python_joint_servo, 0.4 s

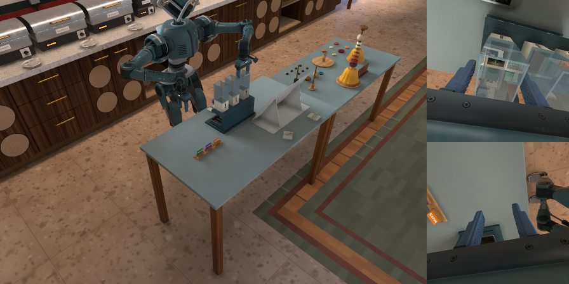R joints 96 69 -106 118 86 -79 -41, 389 -303 180, 1 0 -100, -100 1 -1, 48. L joints 100 24 -94 81 99 -91 56, 520 101 291, 0 0 -100, -1 -100 0, 73. Torso joints 442. Base. Camera 1735 -1332 1362, -55 52 -66, 70 71 -2
right.servo_j([1.670, 1.209, -1.853, 2.061, 1.504, -1.381, -0.710])
right.gripper.move(0.048)
left.servo_j([1.750, 0.428, -1.643, 1.413, 1.729, -1.596, 0.974])
left.gripper.move(0.073)
torso.move(0.442)
base.move(0.000, 0.000, 0.000)

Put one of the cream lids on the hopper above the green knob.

left.servo_j([1.829, 0.409, -1.593, 1.394, 1.789, -1.686, 0.961])
